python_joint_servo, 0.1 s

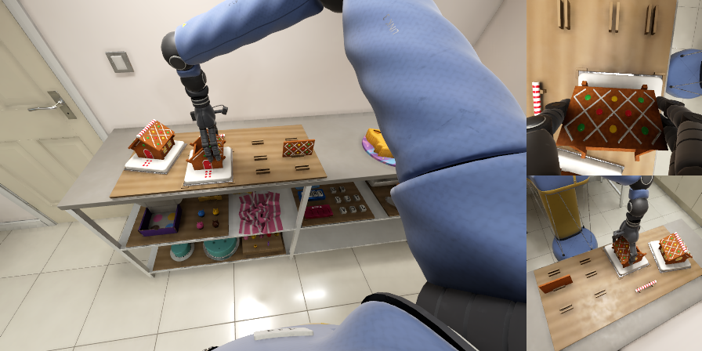R joints 116 10 -122 88 -69 25 -8, 828 -1 119, -1 -8 -100, -99 14 0, 134, tips 0 -80 177, 15 76 178, -15 77 179. Torso joints 656. Base. Camera 136 -24 613, 67 -18 -72, -26 -97 0
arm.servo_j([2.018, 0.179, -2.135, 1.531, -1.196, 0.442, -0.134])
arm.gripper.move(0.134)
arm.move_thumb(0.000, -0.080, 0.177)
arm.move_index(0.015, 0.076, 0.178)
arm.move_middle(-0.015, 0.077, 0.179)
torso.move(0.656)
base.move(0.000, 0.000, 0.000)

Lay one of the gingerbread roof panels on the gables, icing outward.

arm.servo_j([2.012, 0.181, -2.135, 1.534, -1.193, 0.435, -0.132])
arm.gripper.move(0.119)
arm.move_thumb(0.000, -0.074, 0.179)
arm.move_index(0.015, 0.067, 0.180)
arm.move_middle(-0.015, 0.075, 0.179)
